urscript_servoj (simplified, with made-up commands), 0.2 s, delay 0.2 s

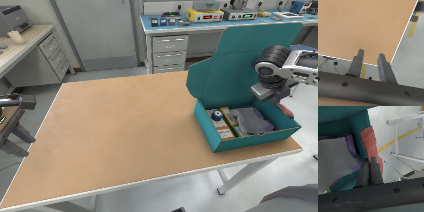R joints 69 87 -79 113 54 -103 32, 333 -532 125, -7 -60 -79, -9 -79 61, 3. L joints 105 63 -109 117 93 -82 -44, 388 265 132, 0 0 -100, -99 12 0, 30. Torso joints 391. Base. Head -17 46. Camera 117 -24 465, 67 -21 -72, -30 -96 0
right: servoj([1.2010, 1.5132, -1.3701, 1.9794, 0.9411, -1.7908, 0.5650])
right: rq_move(247)
left: servoj([1.8384, 1.1025, -1.8999, 2.0427, 1.6317, -1.4369, -0.7748])
left: rq_move(186)
set_torso([0.391])
set_base([0.000, 0.000, 0.0000])
set_head([-0.2998, 0.8007])

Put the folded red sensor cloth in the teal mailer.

right: servoj([1.2569, 1.4200, -1.5204, 2.0123, 0.8977, -1.8338, 0.7084])
right: rq_move(243)
left: servoj([1.8469, 1.1008, -1.9167, 2.0432, 1.6313, -1.4266, -0.7745])
set_torso([0.393])
